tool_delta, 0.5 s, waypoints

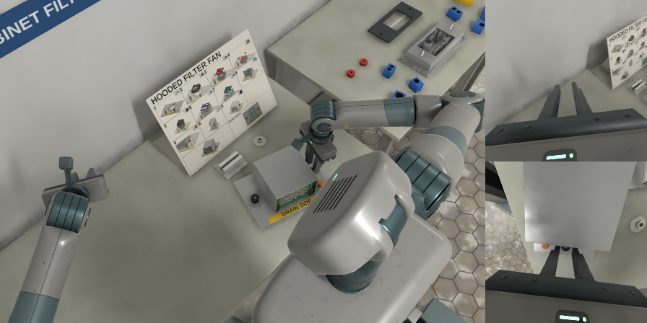R 211 1220 739, 0 100 0, -44 0 90, 30. L -403 968 561, -22 67 71, 95 0 30, 30. Camera 1273, -1 85 53, 100 1 0

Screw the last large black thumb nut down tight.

R500499391500500500500 L500500500500500500500
